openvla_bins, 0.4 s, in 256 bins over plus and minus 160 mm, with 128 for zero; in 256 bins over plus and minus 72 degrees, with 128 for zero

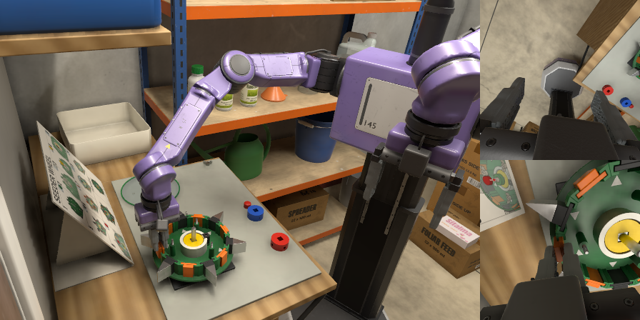R -202 207 922, -7 85 52, 87 -20 44, 13. L 258 70 589, -7 85 52, -79 -36 49, 94. Base. Camera 770, 7 -85 -52

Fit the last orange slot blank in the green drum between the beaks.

128 131 130 128 128 128 0 128 128 128 128 128 128 255 128 128 128
